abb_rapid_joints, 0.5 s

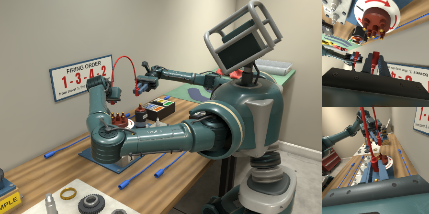R joints 80 30 -70 67 -30 69 -76, 545 -20 1041, -17 97 -19, 98 18 0, 18. L joints 96 58 -81 100 -66 52 -22, 542 153 1053, 41 -70 -58, 87 50 0, 18. Torso joints 304. Base. Camera -242 906 1466, 53 -75 -39, -82 -57 -1
T_ROB_R: MoveAbsJ [79.6,30.4,-70.3,66.8,-29.5,69.2,-75.5], vmax, fine, tool0;
T_ROB_R: g_MoveTo 17.7;
T_ROB_L: MoveAbsJ [96.3,58.1,-81.0,99.7,-66.2,51.7,-21.9], vmax, fine, tool0;
T_ROB_L: g_MoveTo 17.8;
Set_torso [304.0];
Set_base [0.0,0.0,0.0];

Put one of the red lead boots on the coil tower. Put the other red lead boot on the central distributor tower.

T_ROB_R: MoveAbsJ [78.7,30.8,-70.6,67.7,-28.1,68.6,-76.9], vmax, fine, tool0;
T_ROB_R: g_MoveTo 0.0;
T_ROB_L: MoveAbsJ [95.0,58.7,-80.9,101.4,-66.1,49.1,-21.4], vmax, fine, tool0;
T_ROB_L: g_MoveTo 0.0;
Set_torso [306.3];
Set_base [-0.2,0.0,0.0];
